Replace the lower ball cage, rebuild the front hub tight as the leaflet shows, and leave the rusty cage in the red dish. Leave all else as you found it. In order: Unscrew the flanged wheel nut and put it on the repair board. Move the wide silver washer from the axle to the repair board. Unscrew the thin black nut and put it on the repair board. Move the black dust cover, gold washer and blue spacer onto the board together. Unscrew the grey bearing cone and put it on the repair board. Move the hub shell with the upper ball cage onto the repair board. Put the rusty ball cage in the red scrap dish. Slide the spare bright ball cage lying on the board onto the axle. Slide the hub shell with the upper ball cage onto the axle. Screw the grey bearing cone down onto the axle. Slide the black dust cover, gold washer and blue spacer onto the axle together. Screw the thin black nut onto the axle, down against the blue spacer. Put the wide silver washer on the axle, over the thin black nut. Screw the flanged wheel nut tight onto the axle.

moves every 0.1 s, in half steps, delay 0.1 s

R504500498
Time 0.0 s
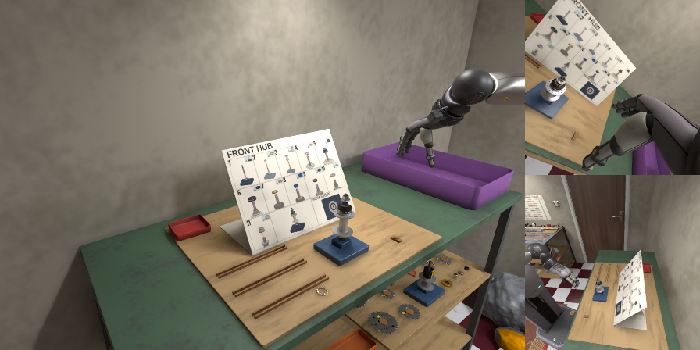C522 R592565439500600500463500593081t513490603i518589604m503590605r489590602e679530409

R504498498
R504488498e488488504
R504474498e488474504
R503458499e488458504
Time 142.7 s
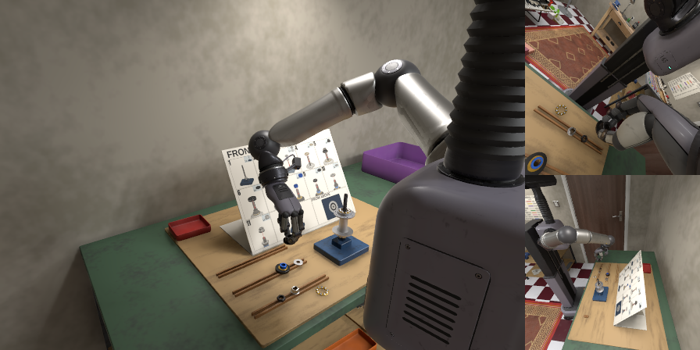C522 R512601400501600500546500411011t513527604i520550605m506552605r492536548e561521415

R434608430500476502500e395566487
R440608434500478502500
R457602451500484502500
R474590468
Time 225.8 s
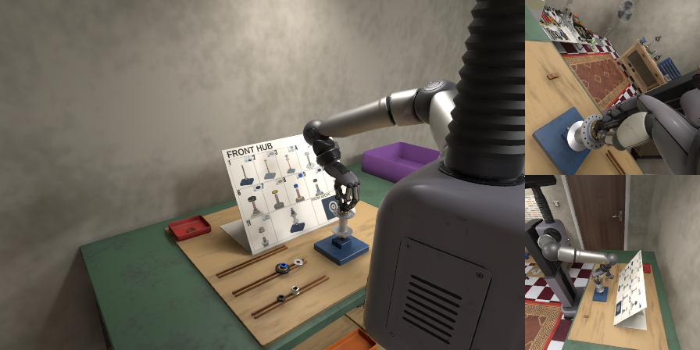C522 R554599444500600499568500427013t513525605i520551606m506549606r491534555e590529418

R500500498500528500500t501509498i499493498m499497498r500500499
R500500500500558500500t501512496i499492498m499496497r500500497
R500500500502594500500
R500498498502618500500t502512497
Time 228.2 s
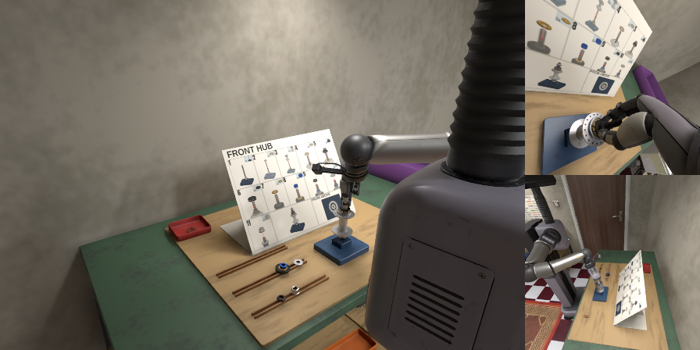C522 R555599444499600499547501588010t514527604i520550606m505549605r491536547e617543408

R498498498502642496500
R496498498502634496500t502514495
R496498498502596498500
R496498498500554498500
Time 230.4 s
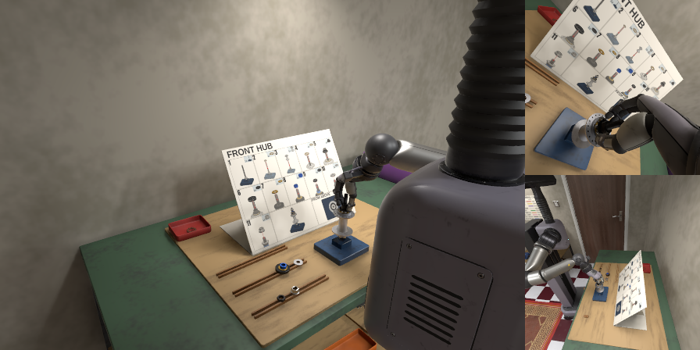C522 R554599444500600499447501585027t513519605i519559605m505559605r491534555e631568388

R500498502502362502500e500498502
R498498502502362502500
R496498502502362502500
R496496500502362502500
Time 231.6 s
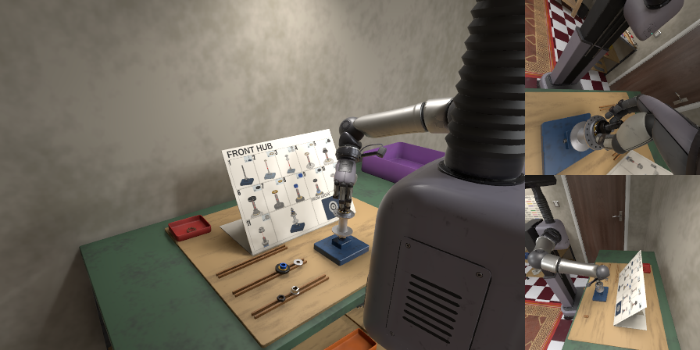C522 R554599444500600500483500401027t513519605i519559605m505558605r491534555e601532415

R498498498500362500500
R498498498500362500500
R498498498500386500500
R498498498500428500500
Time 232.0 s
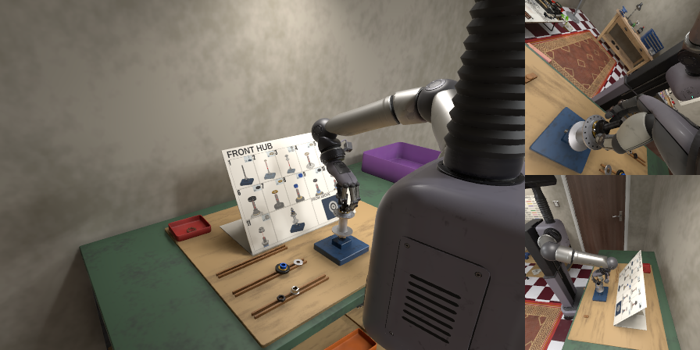C522 R554599444500600500557500418027t513519605i519559605m505558605r491534555e589527418

hold
hold
R500498498
hold
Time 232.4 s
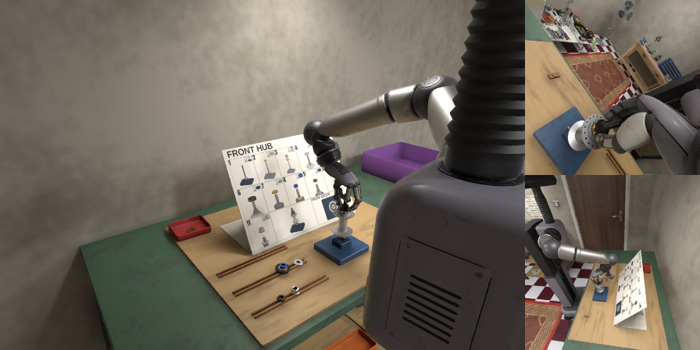C522 R554599444500600500568500427027t513519605i519559605m505558605r491534555e588526418

Rt500505500i501496500m500496500
Rt500506500i501495500m500495500
Rt500506500i500495500m500495500
Rt500505500i500495500m500495500
Rt500501500i500495500m500495500
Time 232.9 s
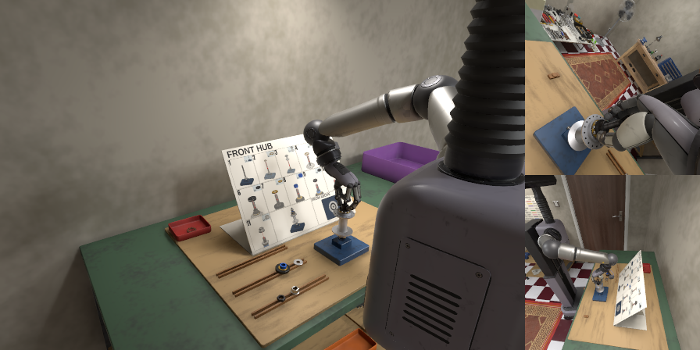C522 R554599444500600500568500427017t513524605i520554605m505554605r491534555e588526418

Ri500495500m500495500
Ri500494500m500499500
Rt500506498i499498499m500498499
R498500498500504500500t501512497i499497499m500496498r500500499
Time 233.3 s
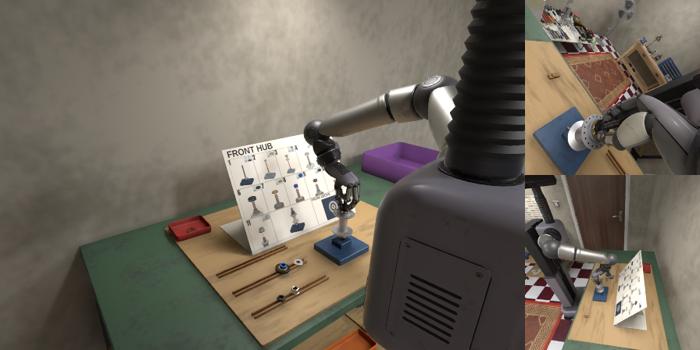C522 R554599444500600500568500427014t513524605i521550606m505550606r491534555e588526418

R498500498500528500500t501516495i499496498m500494497r500500497
R500498498500558498500t501512497i499496498m500496498
R500498498500594500500m499495498
R500498498500618500500r500500498
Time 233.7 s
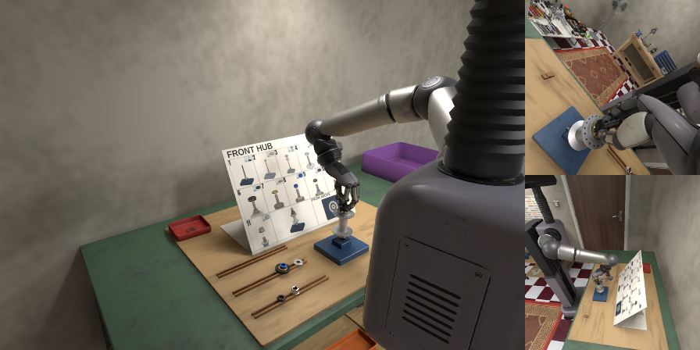C522 R554599445500600500552500415011t512527604i520550605m506550605r491534553e590528418

R500498496500634500500t502511497r500500498
R500498496500640500500t503512497i499495499r500500498e592532476
R500498496500642500500i499494498r500500498
R502498496500642500500t503513496m500494497r500501498
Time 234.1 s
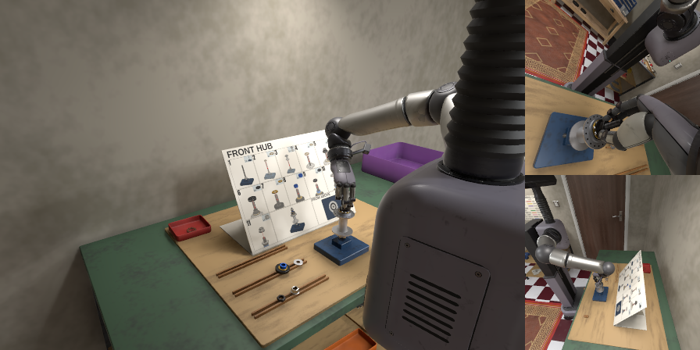C522 R554599445500600501478501402010t511527604i520550605m505550605r492534550e603532414

R502498496500642500500t503514496i499493498m500493497r500501498
R498500494498642502500r500501498e617660419
R494500494500642502500t505512496m500491496
R496498496500642502500t505513495r500501499
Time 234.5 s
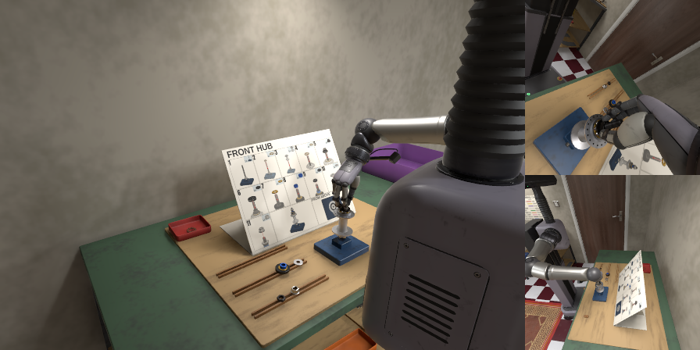C522 R554599444501600500414501449009t510527605i520548605m505550605r491535548e623553402

R498498498502644500500e548616409
R500498498502644500500
R500498498502644500500e526550438
R500498498502642500500
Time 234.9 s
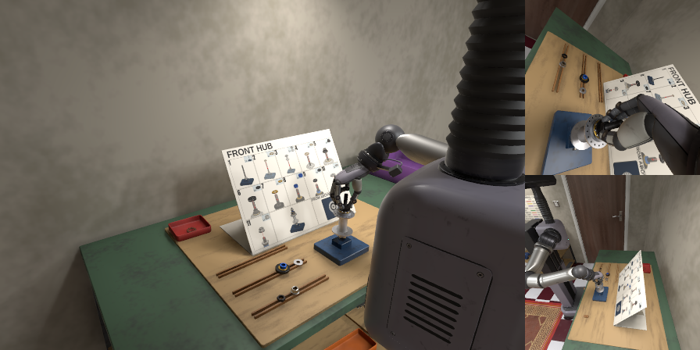C522 R554599444501600499405501530009t511527604i521548605m504550605r491536547e630569389

R500498498502642500500e503510488
R498498498504642500500
R498498498504644500500
R496498498502642500500
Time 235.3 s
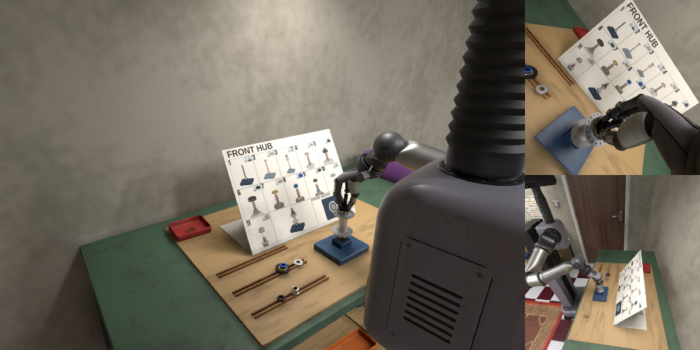C522 R554599444500600498457502590009t511528604i521549605m505551605r491536547e629568391

R498498498502640498500
R500498498502636496500t505513496i498493497
R502498498504636494500e388308593
R502498498504638494500
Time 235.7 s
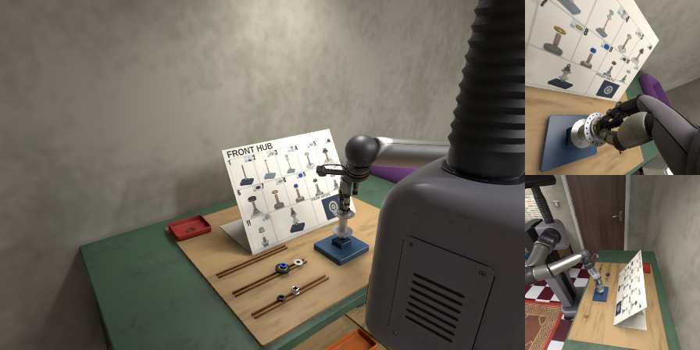C522 R554599444499600498535502594009t512528604i521550605m504551605r491536547e617541408

R500498498502642496500
R498498498502640498500
R498496498502606500500e424478525
R498496498502560498500t501514496m500495498
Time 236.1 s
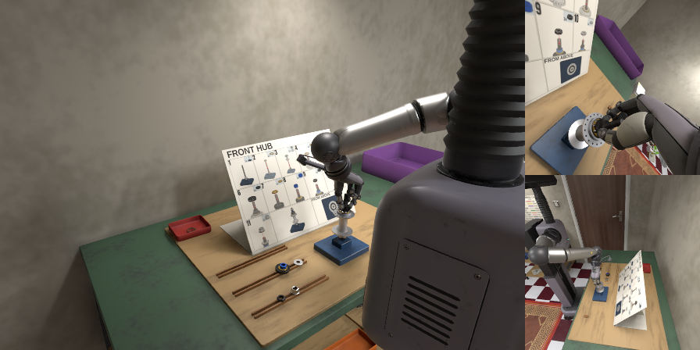C522 R554599444500600499592500539009t514527604i521550605m504549605r491536547e598527415

hold
hold
hold
hold
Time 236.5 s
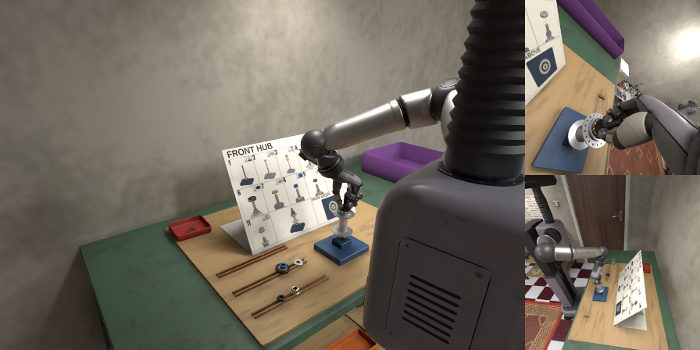C522 R554599444501600500597499523009t513527605i521550605m504549605r491536547e596528416

hold
hold
R502498498
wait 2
Rt501512497i498494498
R502498498500492500500t500505499i499497499m500498499
R502498498500454500500t500499500i500501500m500501500
R502498498500410500500t500499500i500502500m500502500
R500498496500378500500t500498499i500504500m500504500e596544468
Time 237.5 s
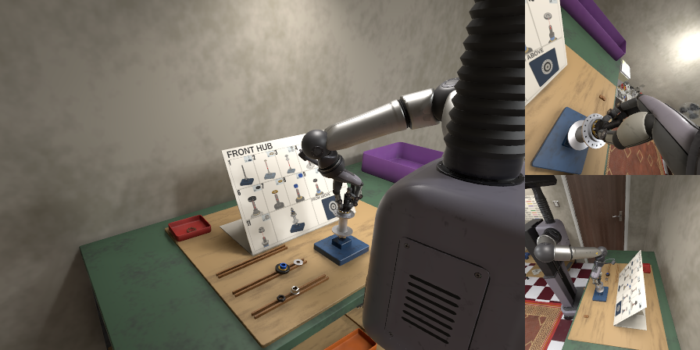C522 R554599445501600500593500536012t513525605i520550605m504550605r491536547e600528415

R500498496500364500500t500497499i500505500m500504500
R496498496500364500500t499495499i500506500m500507500r500499503
R494498496500366502500i500505500r500498505e618680413
R494500496500366500500t499498500m501504500r500498506
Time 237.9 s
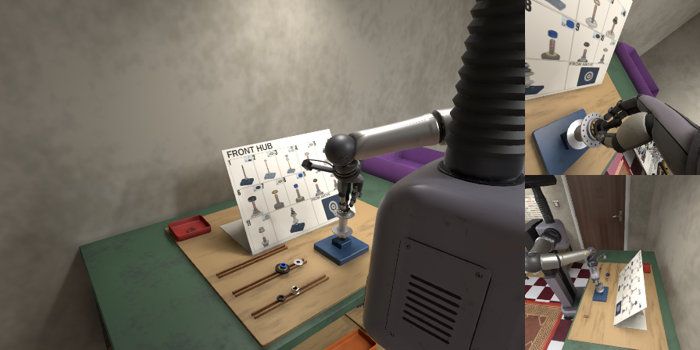C522 R555599444500600499542501591022t513521604i520556605m504556605r492535549e620547405

R500498498502364500500
R504498500504362500500r500500503
R504498500504360500500r500500502
R504498500504360500500e519530455
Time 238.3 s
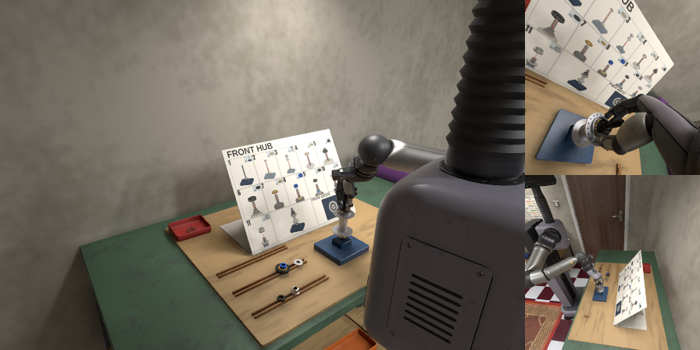C522 R554599444500600498464502593026t513520604i520558605m505558605r492534554e630568389

R502498502504360502500r500500501
R498498502502360502500
R496498502502358502500e481468547
R496498500502358502500
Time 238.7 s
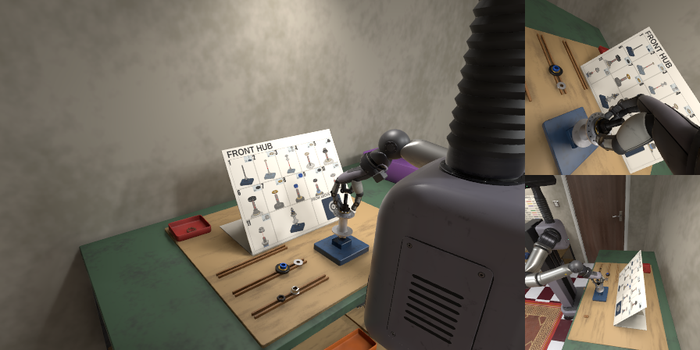C522 R555599444501600499408501539026t512520604i520558605m505558605r492534555e630566390

R496496500500358504500
R498496500500358502500
R500496500500358502500
R500494500500360502500
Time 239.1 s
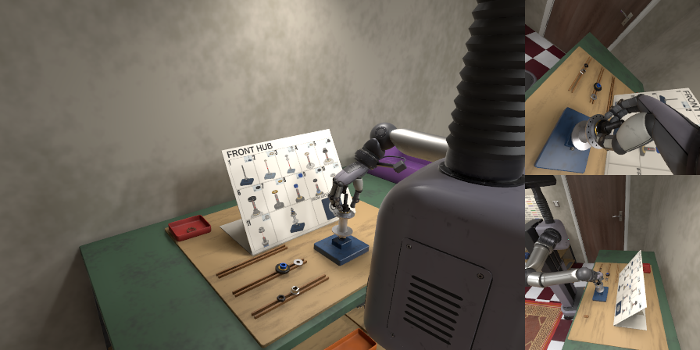C522 R555600444501600500409501458026t512520604i520558605m505558605r491534555e622549404

R498494500500360502500
R494496498500360502500
R494498498500358502500
R494498498498358502500
